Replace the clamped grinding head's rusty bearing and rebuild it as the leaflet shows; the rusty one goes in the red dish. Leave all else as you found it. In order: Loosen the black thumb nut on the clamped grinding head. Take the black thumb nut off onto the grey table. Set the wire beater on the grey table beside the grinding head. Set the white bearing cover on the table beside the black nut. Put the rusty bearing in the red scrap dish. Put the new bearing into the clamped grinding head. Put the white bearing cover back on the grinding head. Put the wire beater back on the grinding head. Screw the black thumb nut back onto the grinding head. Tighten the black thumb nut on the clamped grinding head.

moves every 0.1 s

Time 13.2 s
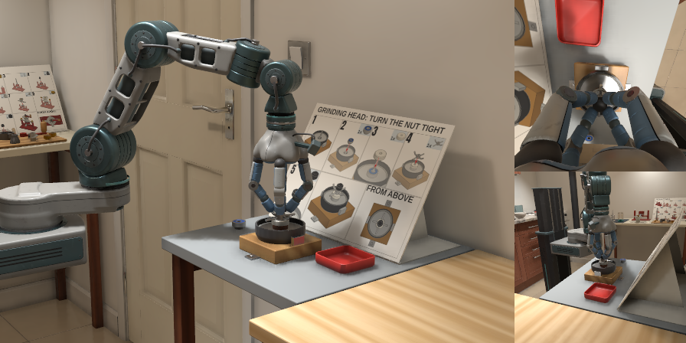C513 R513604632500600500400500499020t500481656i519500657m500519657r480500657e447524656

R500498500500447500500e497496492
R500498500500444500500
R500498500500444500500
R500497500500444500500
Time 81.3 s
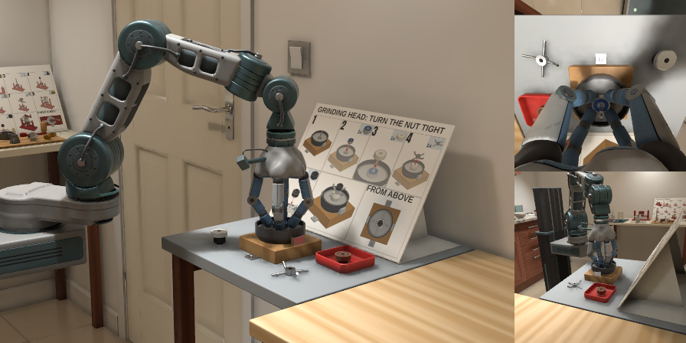C513 R513612632500600500513500599028t500477658i525500658m500524658r477500657e445523639

R500495500t500496500i504500500m500504500r496500500
R500487500t500489499i510500499m500510499r489500499
R500480500i509500500r490500500
R499475500t500493500i505500500m500506499r493500500
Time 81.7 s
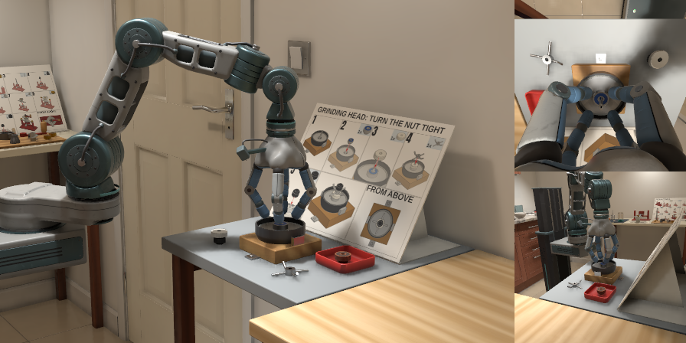C513 R513608632500600500513500599045t500468657i532500657m500532658r469500657e444522640

R498474501t500498500
R491475504
R481479508e479492500
R467493514
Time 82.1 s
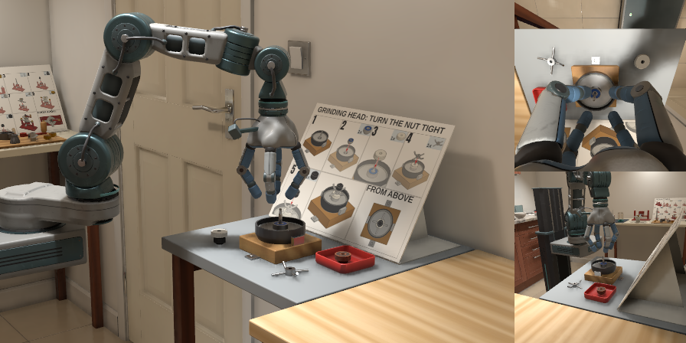C513 R508597634501600500513500599049t500466658i533500657m500534657r467500657e438520640

R458507517
R455518519
R456524518
R461526516
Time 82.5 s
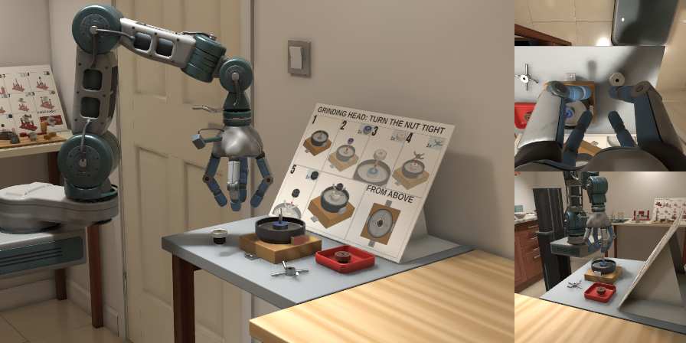C513 R489605641501600500513500599049t500466658i533500658m500534657r467500657e422516642

R467526514
R478522510
R487517505
R495510502
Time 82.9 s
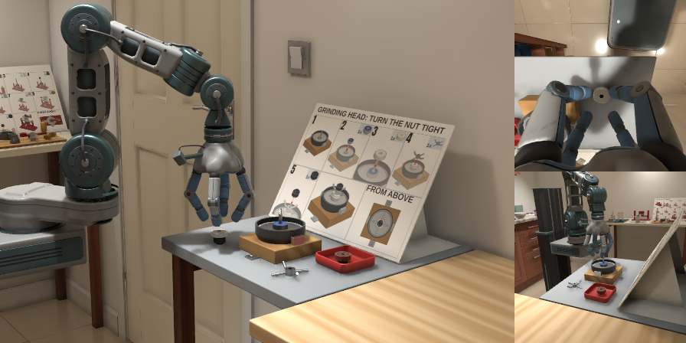C513 R481613644501600500513500599049t500466658i533500658m500534657r467500657e416515642

hold
R500501500
hold
R500500500
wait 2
R500509500
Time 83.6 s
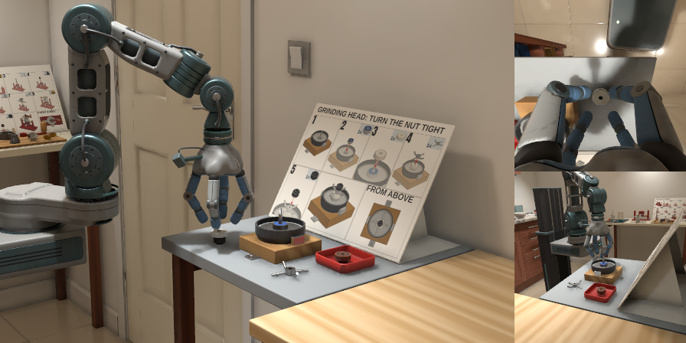C513 R480614645500600500513500599049t500466658i533500658m500534657r467500657e416515642

R500518500
R500520500
R500516501
hold
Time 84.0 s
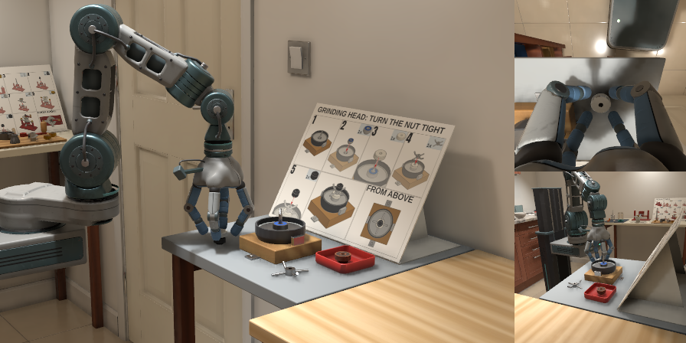C513 R481621645500600500513500599049t500466658i533500658m500534657r467500657e421515643

R500503500
hold
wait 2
Rt500505500i495500500m500495500r505500500
hold
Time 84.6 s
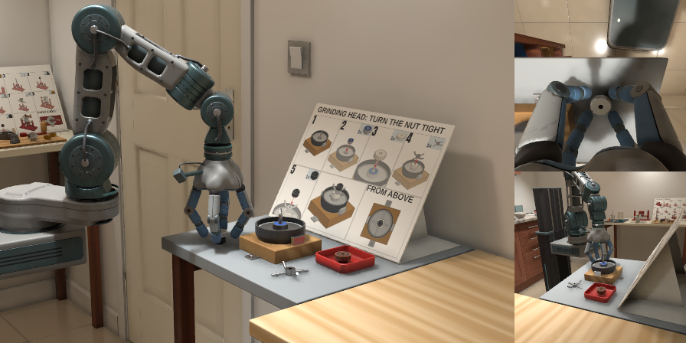C513 R481622645500600500513500599048t500467658i533500658m500533657r467500657e421516643

Rt500505500i495500500
Rt500505500i495500500m500495500r505500500
Rt500505500i495500500m500495500r505500500
Rt500505500i495500500r505500500
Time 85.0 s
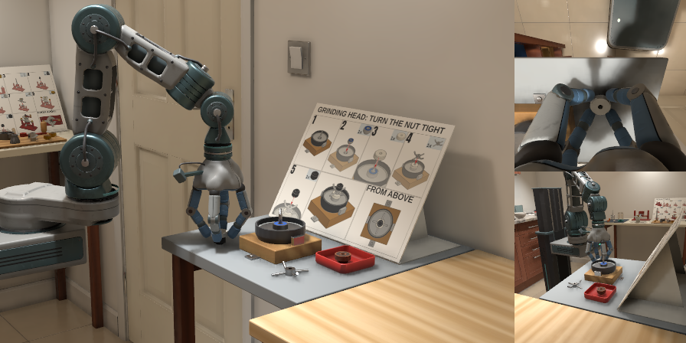C513 R481622645500600500513500599034t500474658i526500658m500527658r474500658e421516643

Rt500503500i498500500m500499500r502500500
Rt500503499i495500498m500495498r505500498
Rt500506496i489500495m500489495r510500495
Rt500509495i485500493m500485493r514500493
Rm500486494
Rt500508497i487500494
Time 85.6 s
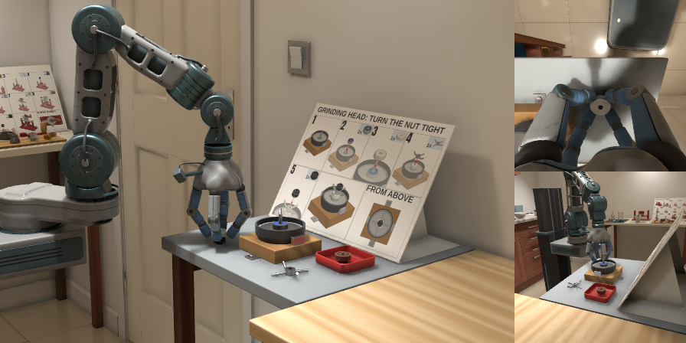C513 R481622645500600500513500599031t500476657i525500657m500526657r475500657e421516643

Rr513500495
hold
hold
R500489500
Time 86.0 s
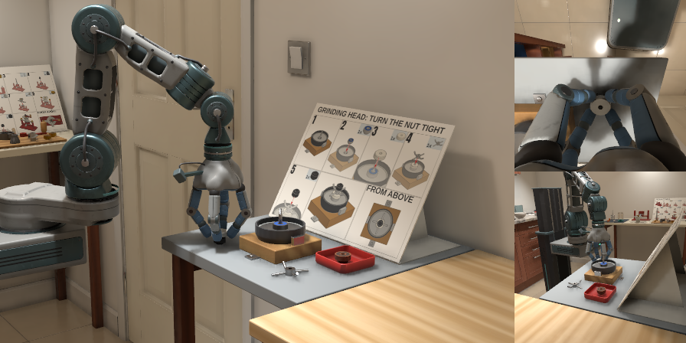C513 R481622645500600500513500599031t500476657i525500657m500526657r475500657e421516643

R500479500500500501500
R504471498
R512468495
R524467490
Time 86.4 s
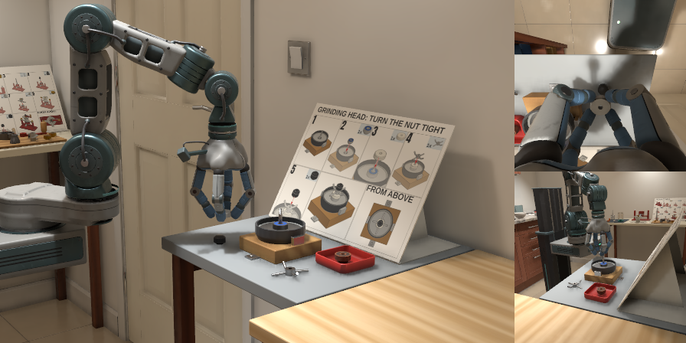C513 R484609643500600500513500599031t500476657i525500657m500526657r475500657e418515642

R535469485
R543474482
R547480480
R546489481
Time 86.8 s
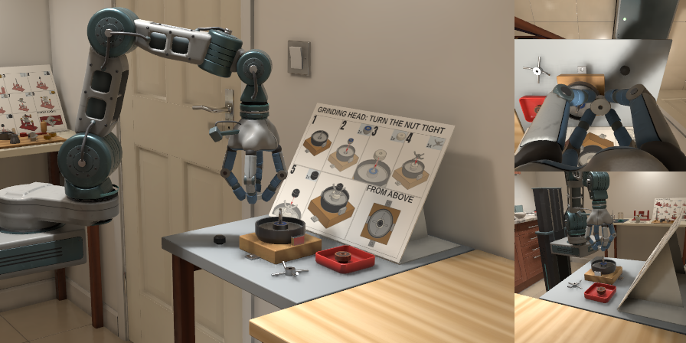C513 R499600637499600500513500599031t500476657i525500657m500526657r475500657e430517641

R542498482
R530507487
R517512493
R507509498
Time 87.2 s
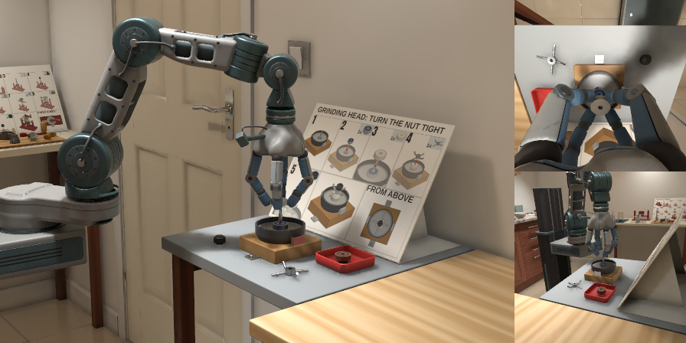C513 R512601632499600500513500599031t500476657i525500657m500526657r475500657e443522639

hold
hold
R500500500
hold
R500501500
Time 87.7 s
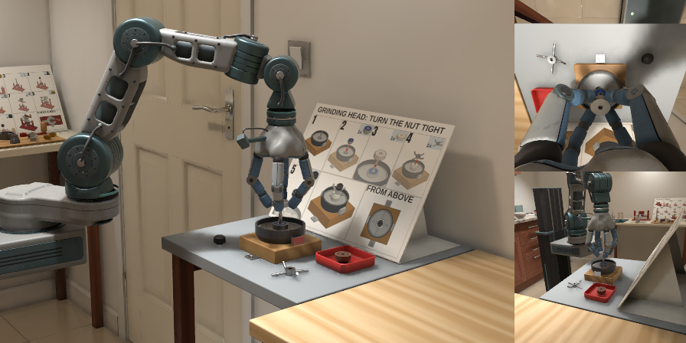C513 R513602632499600500513500599031t500476657i525500657m500526657r475500657e443522639

R500504500
R500506500
R500506500
R500505500
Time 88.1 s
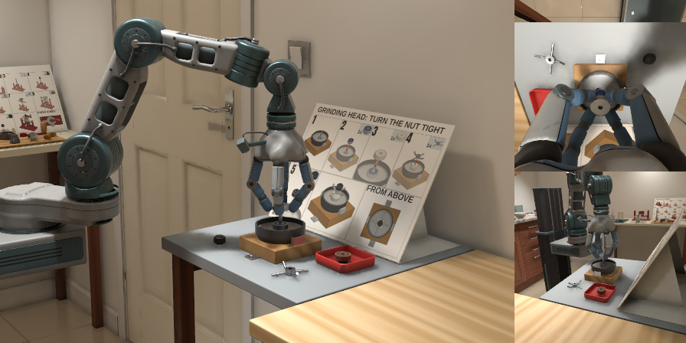C513 R513604632500600500513500599031t500476657i525500657m500526657r475500657e443522639

R500505500
R500506500
R500506500
R500506500
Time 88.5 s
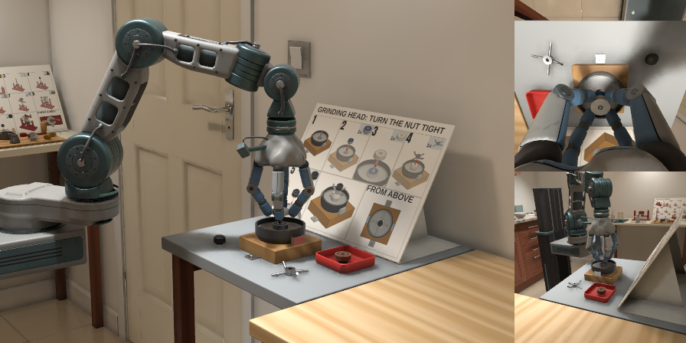C513 R513607632499600500513500599031t500476657i525500657m500526657r475500657e444522639

R500505500
R500505500
R500505500
R500506500t500507497i487501494r513501494
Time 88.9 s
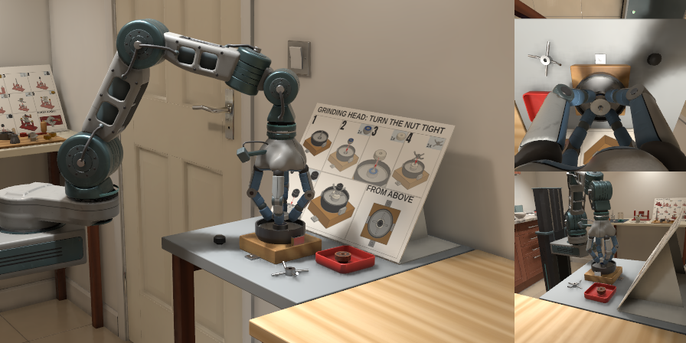C513 R513609632500600500513500599031t500476657i525500657m500526657r475500657e445523639

R500506500
R500506500
R500506500
R500504500
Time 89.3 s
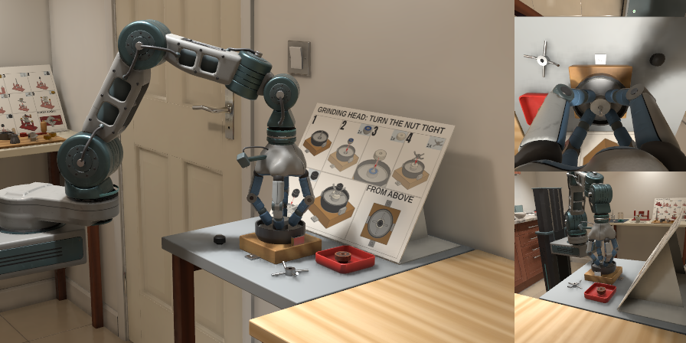C513 R513612632499600500513500599031t500476657i525500657m500526657r475500657e445523639

hold
hold
Rt500505498i490501496m500490496r510501496
R500498500t500502500i497500499m500496499r503500499
R500497500t500499500i501500500m500501500r499500500
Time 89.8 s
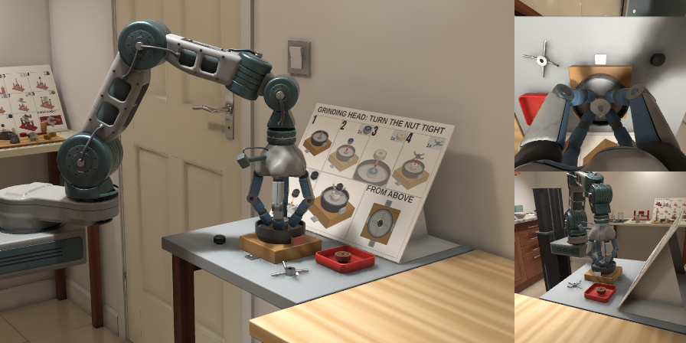C513 R513612632500600500513500599031t500476657i525500657m500526657r475500657e445523639

R500495500t500497500i503500500m500503500r497500500
R500488500t500495500i505500500m500505500r495500500
R500480500t500493500i506500500m500506500r494500500
R500475500t500495500m500504500
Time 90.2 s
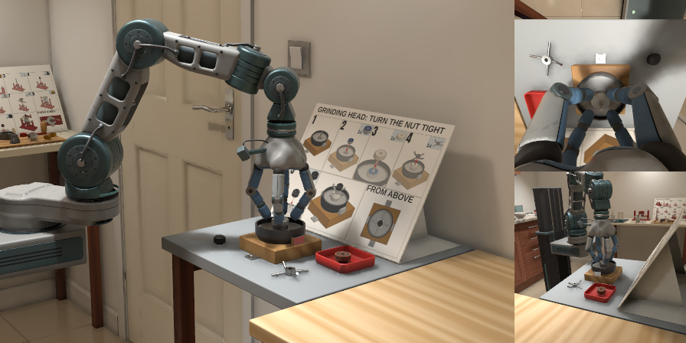C513 R513608632500600500513500599039t500471657i529500657m500530657r471500657e444522639

R500475498
R501480485500503500500r499500500
R503487470500508500500
R505499457500511500500
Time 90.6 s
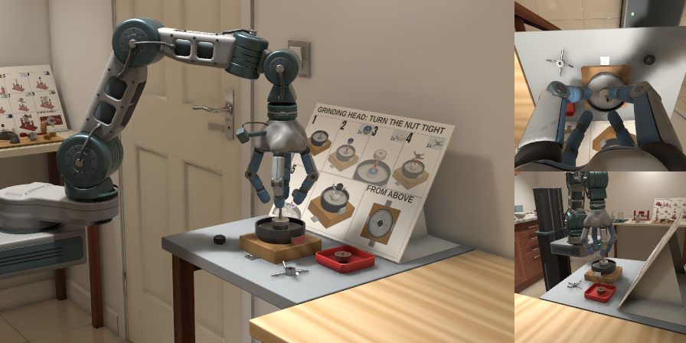C513 R514598626500600500518500598046t500468657i533500658m500533657r467500657e443522637

R506511452500512500500
R506520451500512500500
R505525453500512500500
R504529461500511499500
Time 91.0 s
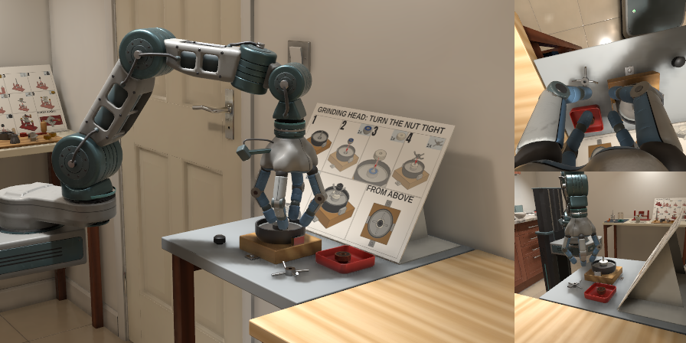C513 R517605606499600500535500594046t500468657i533500658m500533657r467500657e449527628

R503530471500510499500
R502526483499507500500
R501520492499505500500
R501511499
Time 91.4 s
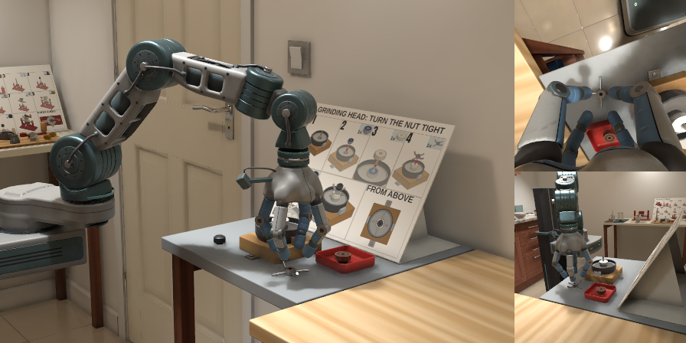C513 R518616597499600500545500589046t500468657i533500658m500533657r467500657e453532623

R500504500
hold
hold
hold
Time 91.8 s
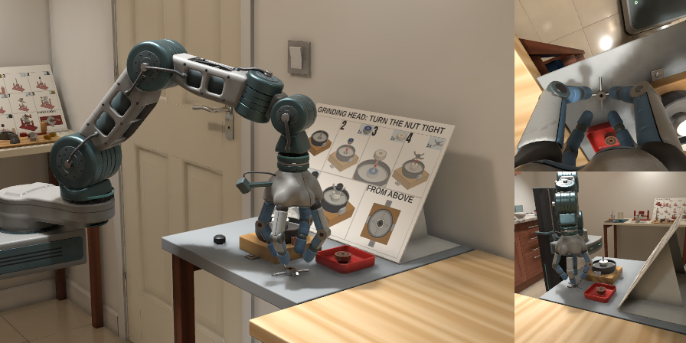C513 R518617597500600500546500589046t500468657i533500658m500533657r467500657e453532623

R498509501i498500499m500498499r502500499
R497518501t500503499i493500498m500493498r506500498
R498520501t500500501i498500500m500499500r501500500
R499516501t500503499i495500498m500495498r505500498
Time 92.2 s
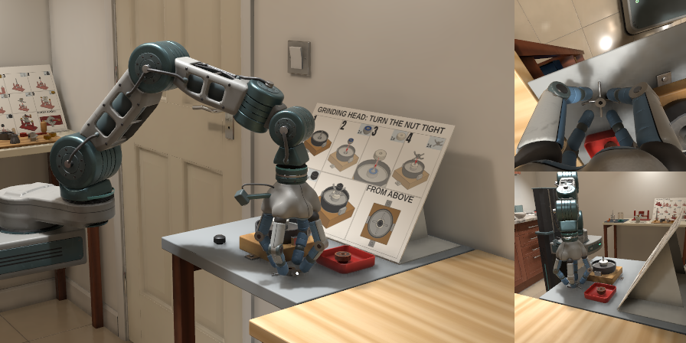C513 R517623597500600500546500589041t500469657i529500656m500529656r471500656e454533622

R499509500t500502501i500500501m500500501r501500501
Rt500502499i497500499m500497499r502500499
Rt500501501i501500502m500501502r500500502
Rt500502499i497500499m500497499r503500499
Rt500505498i492500497m500492497r508500497
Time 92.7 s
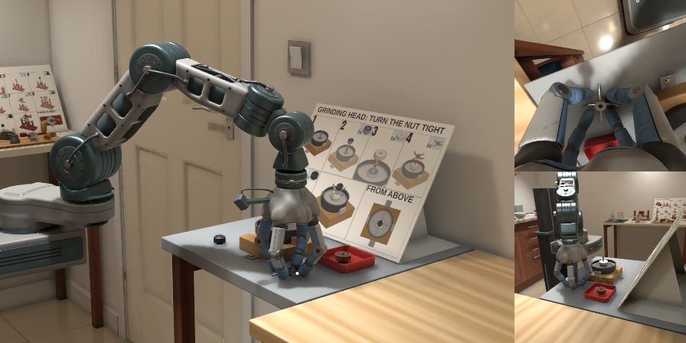C513 R517625597500600500546500589038t500471657i528500657m500528657r472500657e455533622

Rt500507497i489500496m500490496r510500496
Rt500507498i489500496m500489496r510500496
Rt500499502i502500503m500502503r498500503
Rt500498503i503500504m500503504r496500504
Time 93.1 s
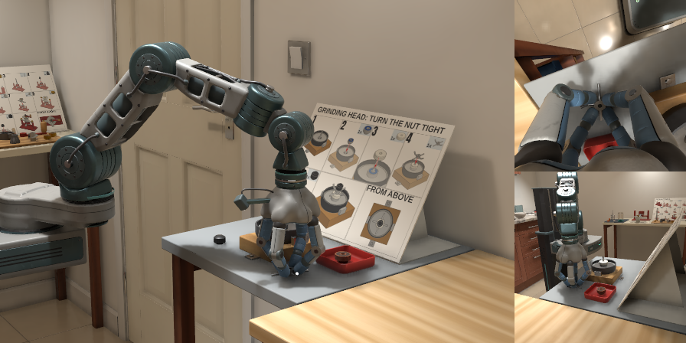C513 R517625597500600500546500589022t500478655i518500654m500518654r481500653e455533622

Rt500499503i508500504m500509504r491500504
Rt500503501r494500502
Rt500504500
Rt500505500i502500500
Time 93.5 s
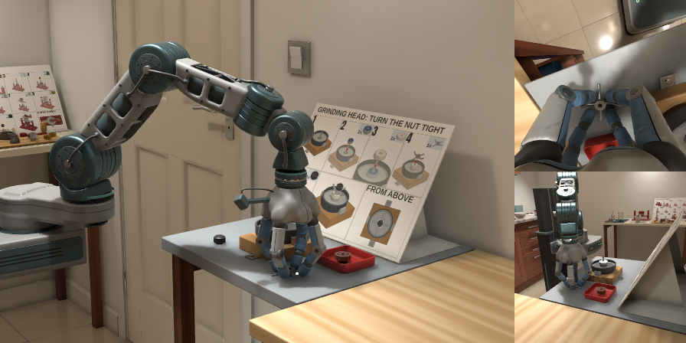C513 R517625597500600500546500589030t500478657i525500658m500526657r473500657e455533622

Rt500505500
Rt500505500
Rt500505500
Rt500505500
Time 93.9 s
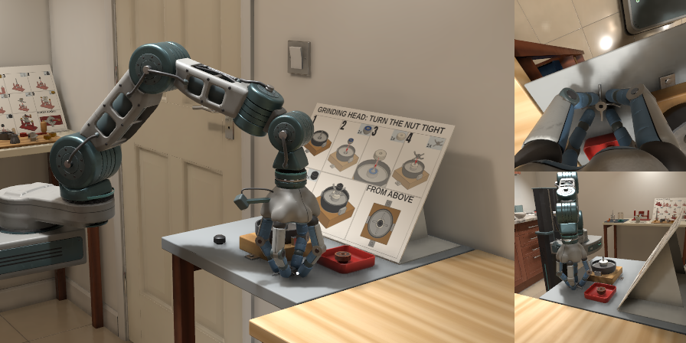C513 R517625597500600500546500589024t500484658i526500658m500527657r473500657e455533622

Rt500505500
Rt500505500
Rt500505500
Rt500505500
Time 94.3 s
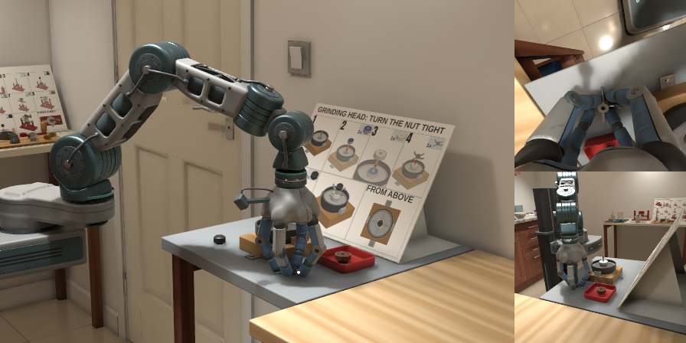C513 R517625597500600500546500589019t500489658i526500658m500527657r473500658e455533622

Rt500501499i498500499m500498499r502500499
Rt500503497i493500497m500492497r507500497
Rt500506496i488500495m500486495r512500495
Rt500508495i487500494m500485494r513500494
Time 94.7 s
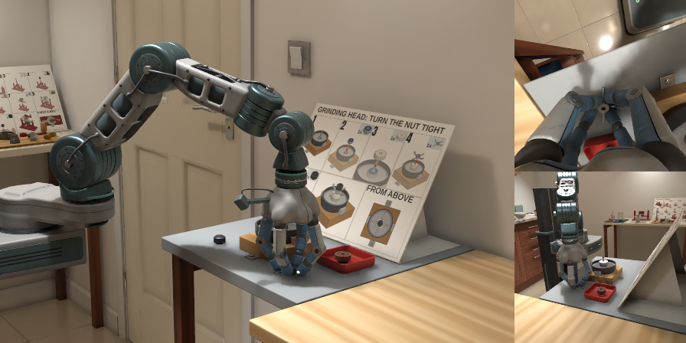C513 R517625598500600500546500589016t500491657i521500655m500526657r478500655e455533622

R500500500m500487495r509500497
Rt500509496i496500499r503500500
Ri496500499r501500501
hold
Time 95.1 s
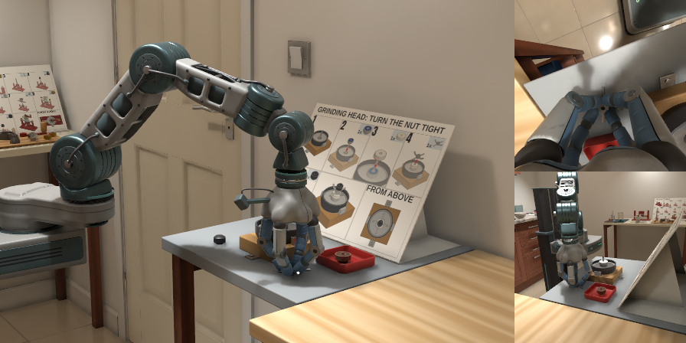C513 R517625598500600500546500589015t500491657i516500654m500525657r483500654e455533622

hold
R500490500
R500480501
R500470506500497499500
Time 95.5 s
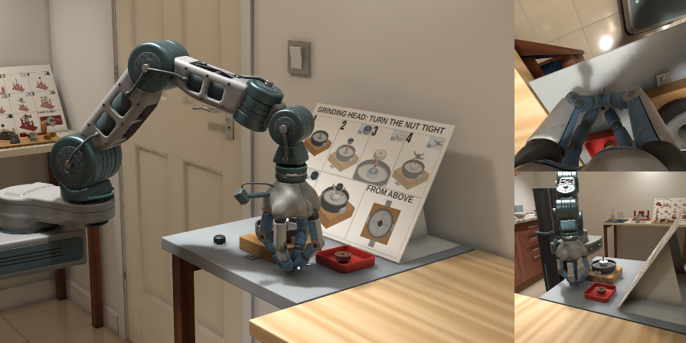C513 R517621598500600500546500589015t500491657i516500654m500525657r483500655e454532623

R499466513500493500500t500509495i496499498m501488495r501499499
R497464524500490500500i496499498m501488495r501499499
R496464535500488500500i496499498m501488495r501499499
R495468543500488500500i496499498m502487495r501499500
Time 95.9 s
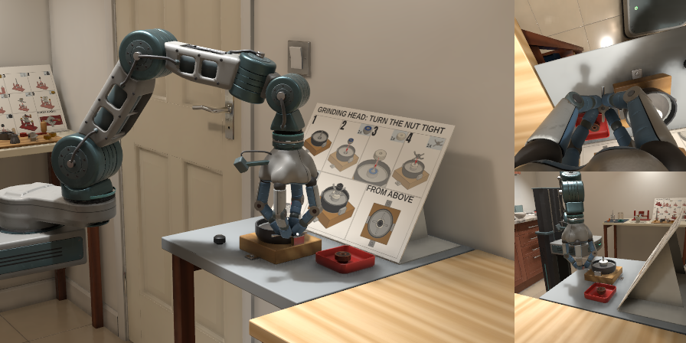C513 R516607607501600500534500594015t500491657i516500654m500525657r483500654e448526629

R495473546500488501500i496499498m502487495r501499500
R496481546500489501500i496499498m502487495r501499500
R496490543500490501500i496499498m502487494r501499500e491493515
R496501531501492501500i496499498m502487494r501499500e494496508
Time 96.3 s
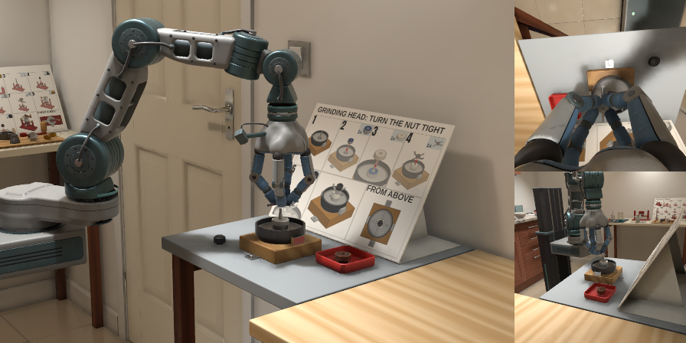C513 R513598626500600499518501598015t500491657i516500654m500525657r483500654e443522637

R498508517501494500500i496499498m502487494r501499500
R499508507i496499498m502487494r501499500
R500503502i496499498m502487494r500499500
Ri496499497m502487494r500498499
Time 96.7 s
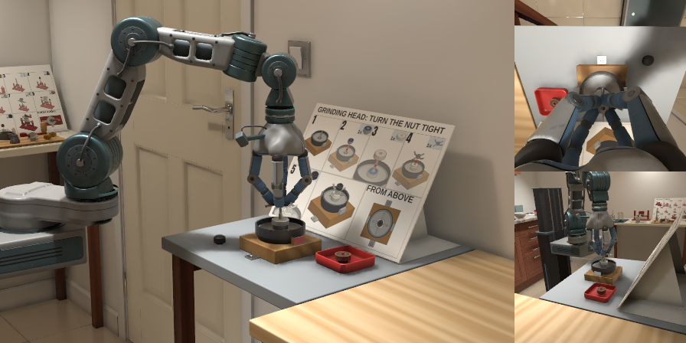C513 R513601631500600500513500599015t500491657i516500654m500525657r483500655e442521639

Rt501509495i495499497m502487494r500498499
Rt501509495i495499498m502488494r500498500
R500501500t501509495i496498498m502487494r500498500
R500503500t501508495i496498498m503487494r500498500
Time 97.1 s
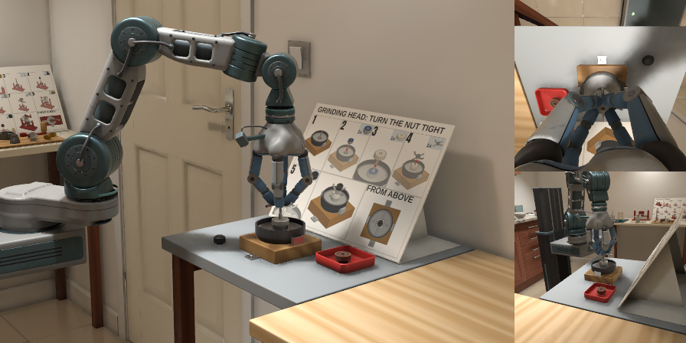C513 R513601630500600500513500599015t500491657i516500654m500525657r482500654e442521638

R500505500i497498498m502490495r498498501
R500506500t501506496i499498499m502492496r496498502
R500506500i499498499m502492496r496498502
R500506500t501507497i499498500m502492497r496498502
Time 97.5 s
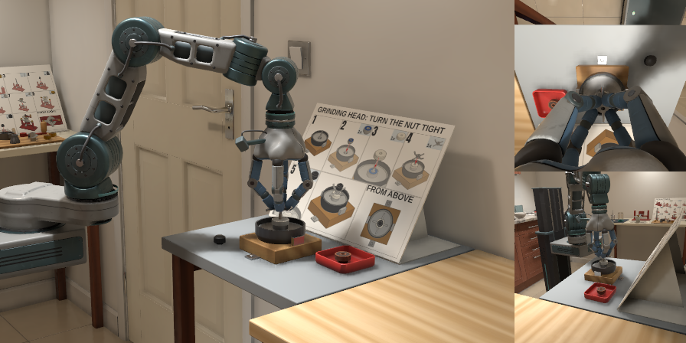C513 R513603630500600500513500599015t500491657i516500653m500525657r480500655e443522638

R500505500i499498500m502492497r499498501
R500505500i499498500m502492497r500498500
R500505500i499498499m502492497r501498499
R500506500i498498499m502492497r501498499
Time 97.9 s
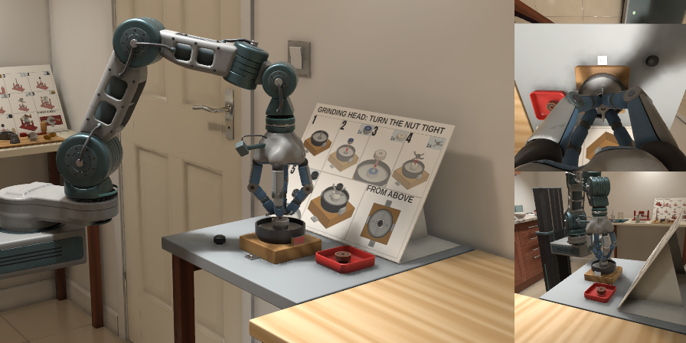C513 R513605630500600500513500599015t500491657i516500654m500525657r479500656e443522638

R500506500i498498499m502492497r501498500
R500506500t501507496i498498500m502492497r500498500
R500504500i499498500m502492497r500498500
Ri499498500m502492497r501498500
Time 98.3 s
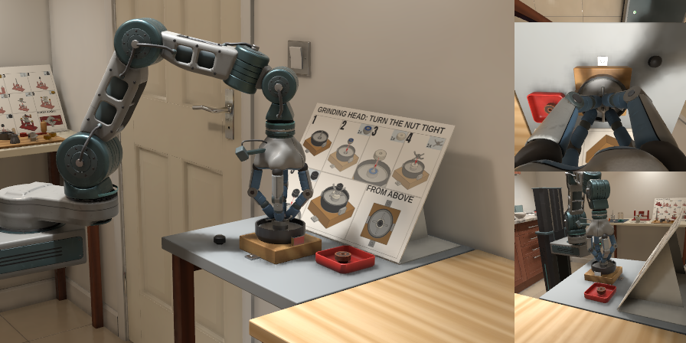C513 R513608630500600500513500599015t500491657i516500654m500525657r479500656e444522638

Ri498498499m502492497r501498500
Ri498498499m502492497r501498500
Ri498498499m502492497r500498500
Ri498498499m502492497r500498500
Rt500505497i499499499m501494497r500498499
R500500501t500502499i500499500m500498499r500499500
R500499501t500499500i501500500m500501500r499500500
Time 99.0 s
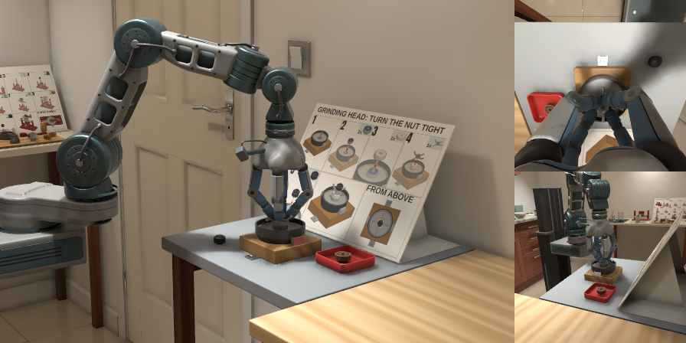C513 R513608630500600500513500599016t500491657i516500654m500525657r479500655e444522638

R500497500t500497500i503500500m500503500r497500500
R500495500t500495499i506500500m500505500r495500500
R500487500t500476499i517500502m500515500r485500501
R498479501t500479501i514500503m500511501r488500502
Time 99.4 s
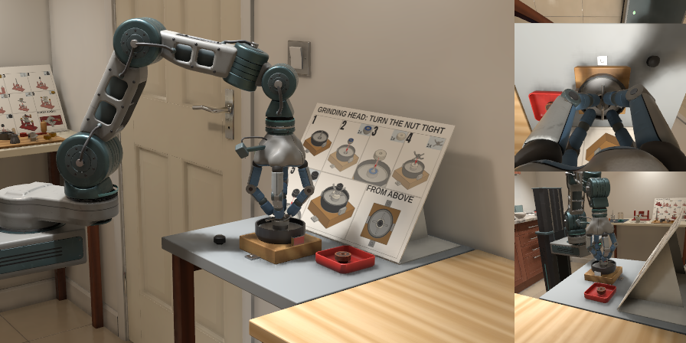C513 R513605630500600500513500599030t500483657i522500654m500531657r474500656e443522638

R489476505500499500500t500485501i509500503m500505501r494500502
R478479510500497500500m500496500
R465490517500496501500i501500501
R454502521500496501500
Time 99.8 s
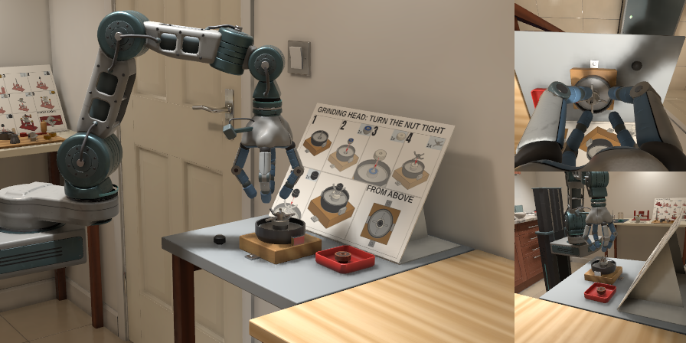C513 R504597634500600500510500600048t500468658i532500657m500534658r467500658e433518640

R451514523500496500500
R453522522500495500500
R462531518500495501500
R472536513500496501500
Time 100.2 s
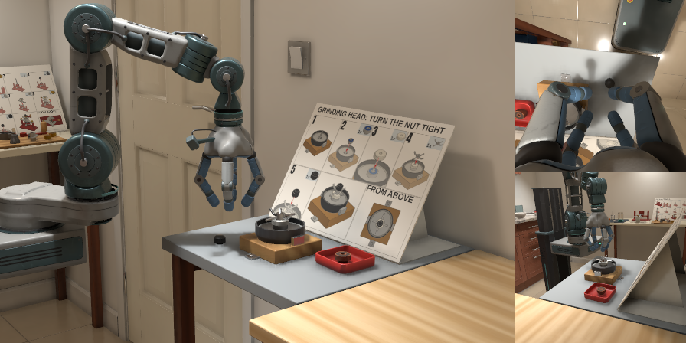C513 R485606643501600500503500600046t500468658i532500657m500533657r468500658e417515642

R484532508501497501500
R493523504501498501500
R498513501
hold
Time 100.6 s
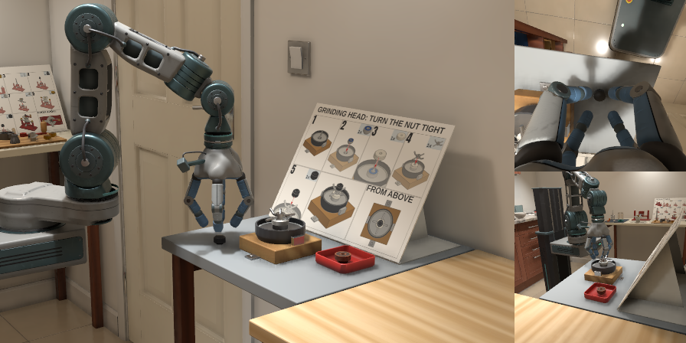C513 R480617645500600500500500600046t500468658i532500657m500533657r468500658e418515642

R500501500
hold
hold
hold
R500509499t500502499i498500499m500498499r503500499
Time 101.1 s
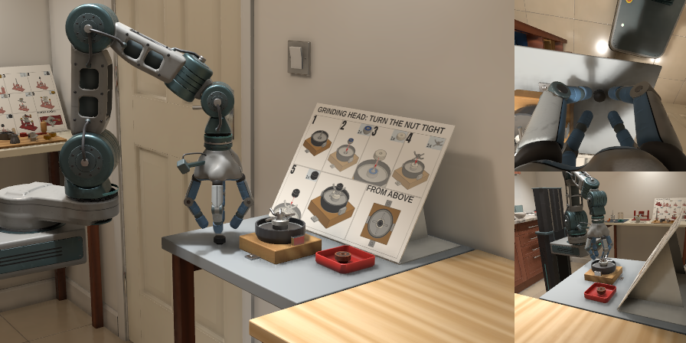C513 R480617645500600500500500600046t500468658i532500657m500533657r468500658e418515642

R501518498t500505498i493500498m500493498r508500497
R500520499t500502500i498500500m500498500r502500500
R500515500t500504499i495500498m500495498r505500498
R500508500t500500501i500500501m500499501r499500501
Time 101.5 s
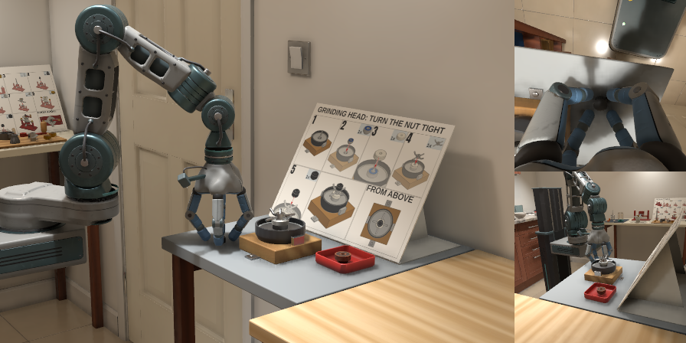C513 R481624644500600500500500600039t500471657i528500656m500529656r472500656e423516642

Rt500501500i497500500m500497500r503500500
Rt500499501i501500502m500500502r499500502
Rt500503499i497500499m500498499r503500499
Rt500500501i502500501m500501501r498500501
Rt500504500i496500500m500496500r504500500
Rt500503501i497500501m500497501r503500501
Rt500505500i496500500m500496500r504500500
